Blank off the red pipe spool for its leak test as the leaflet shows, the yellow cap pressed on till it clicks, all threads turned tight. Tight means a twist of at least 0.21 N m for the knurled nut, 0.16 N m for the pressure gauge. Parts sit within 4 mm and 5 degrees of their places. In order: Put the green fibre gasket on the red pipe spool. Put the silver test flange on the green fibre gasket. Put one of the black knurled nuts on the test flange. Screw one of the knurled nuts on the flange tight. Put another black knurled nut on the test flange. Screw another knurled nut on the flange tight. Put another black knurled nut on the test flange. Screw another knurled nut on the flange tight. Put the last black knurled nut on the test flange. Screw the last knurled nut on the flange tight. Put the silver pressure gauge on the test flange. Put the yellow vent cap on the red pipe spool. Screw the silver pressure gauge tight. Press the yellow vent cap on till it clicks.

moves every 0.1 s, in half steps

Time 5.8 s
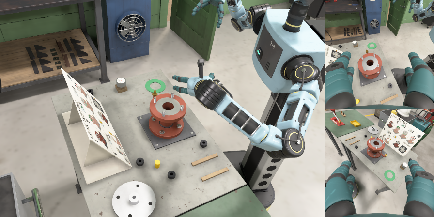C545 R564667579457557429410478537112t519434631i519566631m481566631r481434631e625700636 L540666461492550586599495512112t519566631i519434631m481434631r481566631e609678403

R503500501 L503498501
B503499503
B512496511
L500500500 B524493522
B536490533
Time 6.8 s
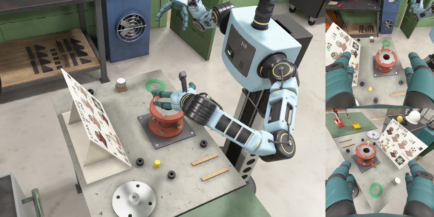C545 R519667562474557422404478517112t519434631i519566631m481566631r481434631e571700632 L520666442474551582594495533112t519566631i519434631m481434631r481566631e601678401

B551486546
B543488539
B533490531
B521494520
B509497509
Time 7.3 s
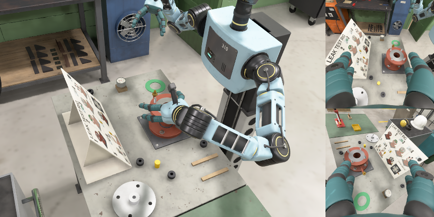C545 R497667549483557420403478506112t519434631i519566631m481566631r481434631e538700623 L512667429465551579590495544112t519566631i519434631m481434631r481566631e598678398

hold
hold
hold
hold
hold
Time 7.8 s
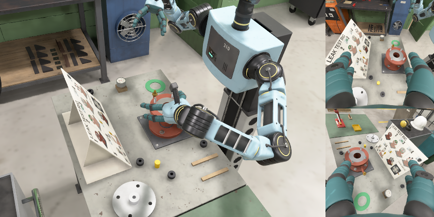C545 R498667549483557419403478506112t519434631i519566631m481566631r481434631e537700623 L513666430464550579590495544112t519566631i519434631m481434631r481566631e597678398

hold
hold
hold
hold
hold
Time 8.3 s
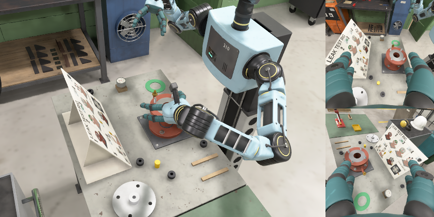C545 R498667549483557419403478506112t519434631i519566631m481566631r481434631e537700623 L513666430464550579590495544112t519566631i519434631m481434631r481566631e597678398

hold
hold
hold
hold
hold
hold
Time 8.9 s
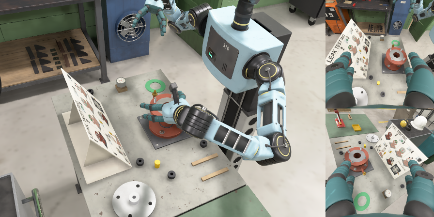C545 R498667549483557419403478506112t519434631i519566631m481566631r481434631e537700623 L513666430464550579590495544112t519566631i519434631m481434631r481566631e597678398

hold
R497506499502502496500
R485534495511510484500
R467584492525526464500e499484510
R454642490543544443500e497478514
R455688499557560432500e496472517
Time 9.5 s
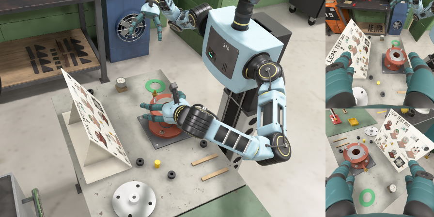C545 R493678548485568428401493515112t519434631i519566631m481566631r481434631e537698624 L513666430464551579590495544112t519566631i519434631m481434631r481566631e597678398

R469702514566564436500e495468519
R489676523560556452500e498472515
R501620525543538471500e497480511
R506562517524522485500e499488506
hold
